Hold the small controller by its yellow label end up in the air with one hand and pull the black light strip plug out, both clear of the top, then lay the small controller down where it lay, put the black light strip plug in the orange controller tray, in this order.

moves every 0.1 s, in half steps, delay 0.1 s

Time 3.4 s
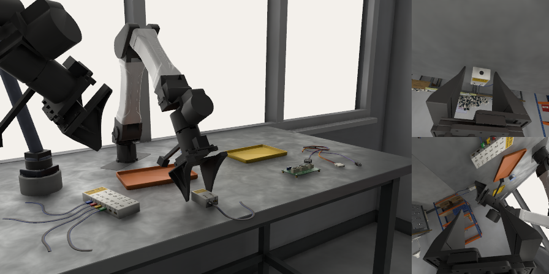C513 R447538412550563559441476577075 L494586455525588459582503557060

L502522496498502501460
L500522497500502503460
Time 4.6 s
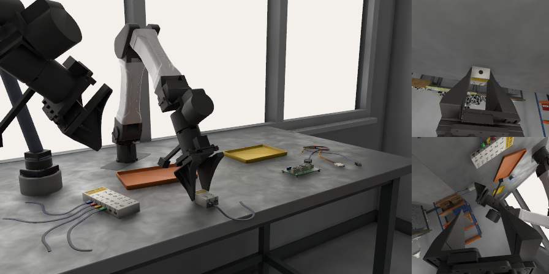C513 R447538412550564559440476577075 L495586454526587458582503557035

R518474559486462495500 L481388511490520497500
R520470572484454492500 L462374525486532495500
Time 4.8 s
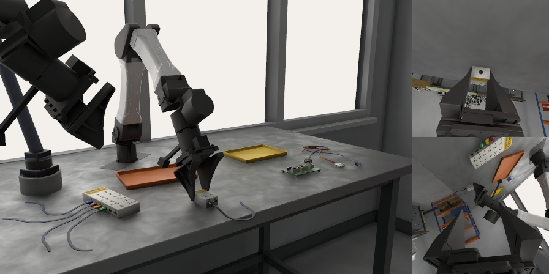C513 R448537415547564561436477573075 L494585455524588459583504556035

R520468579482450489500 L443376537482544496500
R520466579482450489500 L429390545482554496500
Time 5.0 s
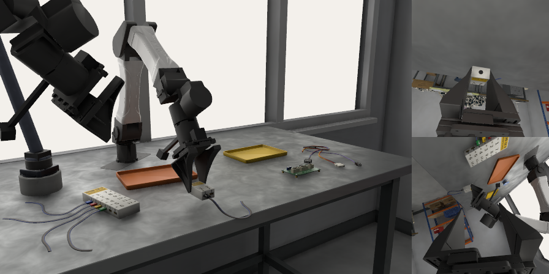C513 R449535421541565564428481566075 L492576456523586454586504551035

R522466578482448489500 L414414552483560497500
R522466578482448489500 L405436559488564501500
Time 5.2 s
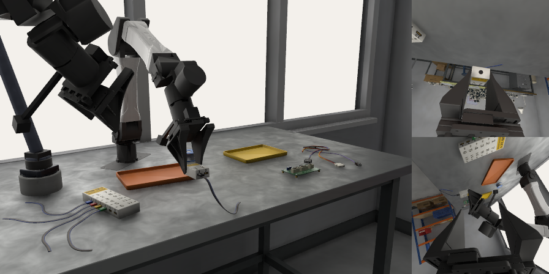C513 R451532427535565567419485557075 L489566457522581446591503542035

R522466578482448489500 L404440558488566501500
R518470579482448489500 L410430550484566499500
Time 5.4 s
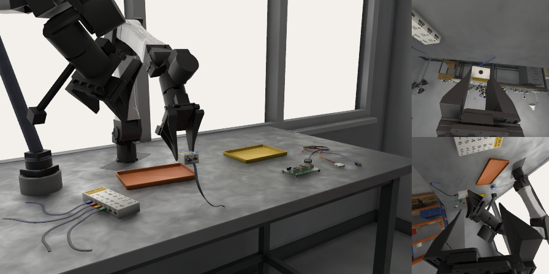C513 R453529433529566569413489547075 L483562461515580442595504530035

R517474581480450490500 L414420545479566495500
R522482585485458489500 L416412544478566494500
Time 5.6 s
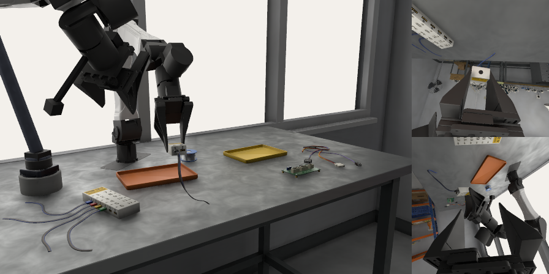C513 R455526439523567570407494537075 L478556464508577437599503517035

R526494587486468491500 L417412543477564492500
R521516574489478495500 L424422538481558494500
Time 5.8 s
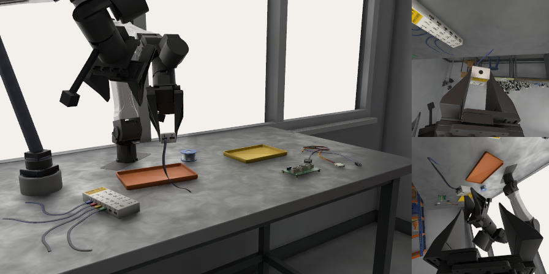C513 R457523446518568571404498527075 L473550467502574432600501503035

R514534554491488501500 L435430530484550495500
R511536532492496503500 L453444517486538498500
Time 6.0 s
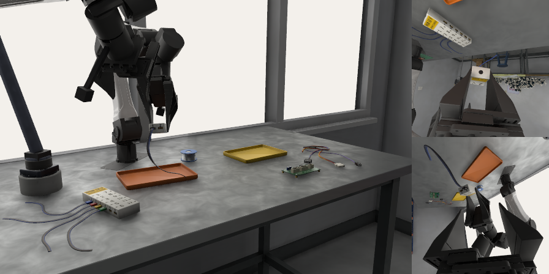C513 R458524452515570570402499521075 L468546470494572430600500491035

R512526516 L469458508489526498500
hold
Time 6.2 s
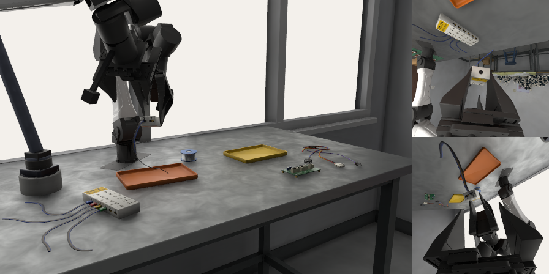C513 R458526454513571570402499519075 L465543471489570429598498483035

L490478503
hold
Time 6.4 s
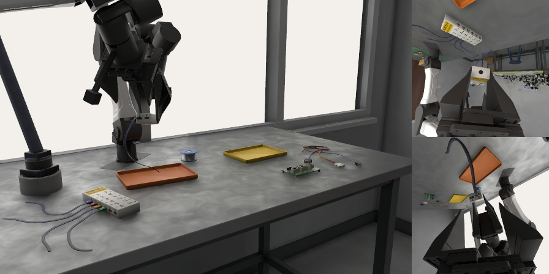C513 R459526454514571569402500520075 L464543471486570430598499479035

hold
hold
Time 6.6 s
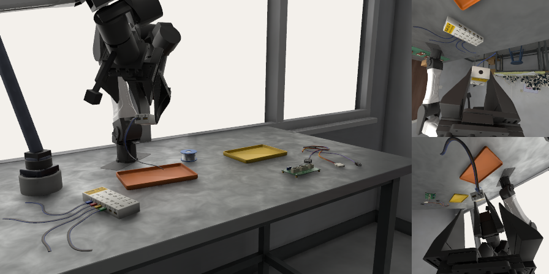C513 R459526454514571569402500520075 L464543472485570430598499479035

hold
hold
